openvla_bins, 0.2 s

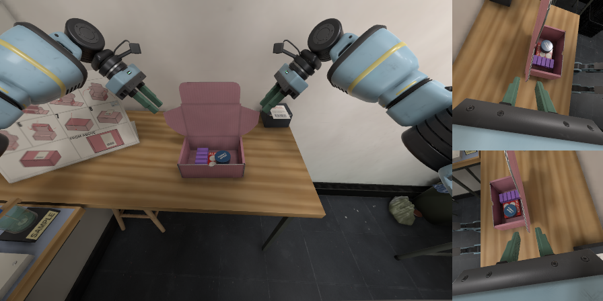R 129 -147 492, -57 58 58, -1 -71 71, 32. L -228 -145 490, 57 58 58, 1 70 -71, 32. Base. Head -1 46. Camera 455, 0 -70 -72

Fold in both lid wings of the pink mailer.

119 138 137 128 128 128 46 137 137 138 128 128 128 47 128 128 128 128 128
